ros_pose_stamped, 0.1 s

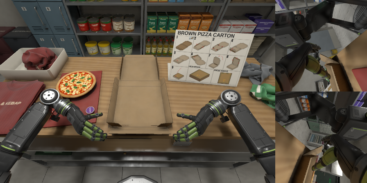R 342 -173 77, 21 83 -51, -96 29 8, 96, tips 15 -12 123, 21 106 124, 4 106 125, -13 107 121, -28 105 102. L 345 153 78, 20 -84 -51, 96 27 -8, 96, tips 15 12 123, 21 -106 124, 4 -106 125, -12 -107 122, -28 -104 102. Base. Head 0 49. Camera 100 0 577, 66 0 -75, 0 -100 0
right_pose: {position: {x: 0.3417, y: -0.1730, z: 0.0767}, orientation: {x: -0.503, y: 0.709, z: 0.322, w: 0.374}}
right_gripper: {position: 0.0960}
right_thumb: {thumb_x: 0.0150, thumb_y: -0.0124, thumb_z: 0.1228}
right_index: {index_x: 0.0210, index_y: 0.1055, index_z: 0.1242}
right_middle: {middle_x: 0.0040, middle_y: 0.1063, middle_z: 0.1254}
right_ring: {ring_x: -0.0127, ring_y: 0.1071, ring_z: 0.1213}
right_little: {little_x: -0.0282, little_y: 0.1048, little_z: 0.1020}
left_pose: {position: {x: 0.3450, y: 0.1535, z: 0.0777}, orientation: {x: 0.507, y: 0.705, z: -0.325, w: 0.375}}
left_gripper: {position: 0.0960}
left_thumb: {thumb_x: 0.0152, thumb_y: 0.0124, thumb_z: 0.1230}
left_index: {index_x: 0.0207, index_y: -0.1060, index_z: 0.1239}
left_middle: {middle_x: 0.0040, middle_y: -0.1065, middle_z: 0.1251}
left_ring: {ring_x: -0.0124, ring_y: -0.1068, ring_z: 0.1215}
left_little: {little_x: -0.0282, little_y: -0.1044, little_z: 0.1022}
base: {forward: 0.0000, left: 0.0000, turn_left: 0.000}
head: {pan: -0.002, tilt: 0.850}

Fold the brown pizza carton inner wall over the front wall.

right_pose: {position: {x: 0.3425, y: -0.1761, z: 0.0555}, orientation: {x: -0.536, y: 0.727, z: 0.305, w: 0.303}}
right_index: {index_x: 0.0211, index_y: 0.1056, index_z: 0.1247}
right_middle: {middle_x: 0.0038, middle_y: 0.1060, middle_z: 0.1249}
right_ring: {ring_x: -0.0128, ring_y: 0.1072, ring_z: 0.1213}
right_little: {little_x: -0.0282, little_y: 0.1050, little_z: 0.1021}
left_pose: {position: {x: 0.3456, y: 0.1545, z: 0.0561}, orientation: {x: 0.539, y: 0.722, z: -0.309, w: 0.304}}
left_thumb: {thumb_x: 0.0150, thumb_y: 0.0118, thumb_z: 0.1227}
left_index: {index_x: 0.0208, index_y: -0.1059, index_z: 0.1239}
left_middle: {middle_x: 0.0036, middle_y: -0.1063, middle_z: 0.1257}
left_ring: {ring_x: -0.0129, ring_y: -0.1070, ring_z: 0.1218}
left_little: {little_x: -0.0281, little_y: -0.1045, little_z: 0.1024}
base: {forward: 0.0001, left: 0.0000, turn_left: 0.000}
head: {pan: 0.001, tilt: 0.848}
